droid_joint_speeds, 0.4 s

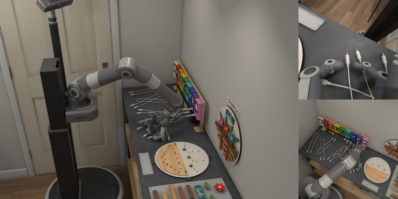R joints 31 55 26 89 -66 97 -136, 492 -187 862, -58 -17 -79, -41 90 11, 21, tips 0 -23 158, 30 125 157, 0 21 160, -30 125 157. Torso joints 764. Base. Camera 215 -1890 2144, 13 85 -50, 99 -16 -1

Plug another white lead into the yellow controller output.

[0.00, 0.01, 0.00, 0.01, 0.00, -0.02, 0.01, 0.86, 0.000, 0.000, 0.000, 0.000, 0.000, 0.000, 0.000, 0.000, 0.000, 0.000, -0.003, 0.003, 0.000, 0.000, 0.000, 0.000]
